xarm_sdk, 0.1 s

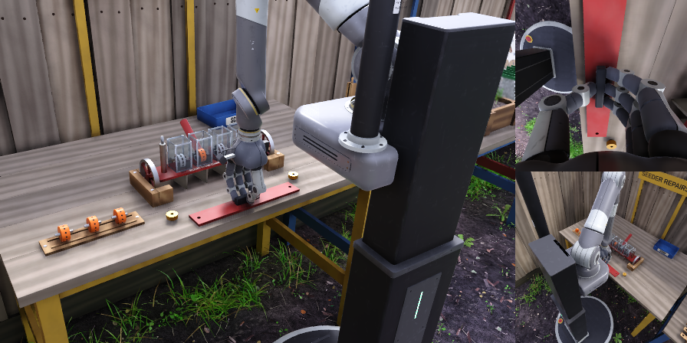R 342 163 33, 0 0 -100, 100 8 0, 10, tips 0 -19 175, 30 14 177, 0 14 178, -30 14 178. Base. Camera -634 756 719, 74 -48 -47, -52 -85 4
arm.set_servo_cartesian([341.5, 163.1, 32.9, 179.9, -0.1, 94.8])
arm.set_gripper_position(55)
arm.move_thumb(0.0, -19.1, 174.6)
arm.move_index(30.3, 14.4, 176.9)
arm.move_middle(0.0, 14.0, 177.7)
arm.move_ring(-30.3, 13.9, 177.5)
base.move(0.0, 0.0, 0.0)

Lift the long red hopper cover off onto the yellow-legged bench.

arm.set_servo_cartesian([341.6, 163.0, 32.9, 180.0, 0.0, 94.7])
arm.set_gripper_position(61)
arm.move_thumb(0.0, -20.7, 174.6)
arm.move_index(30.3, 15.9, 176.9)
arm.move_middle(0.0, 15.5, 177.7)
arm.move_ring(-30.3, 15.4, 177.6)
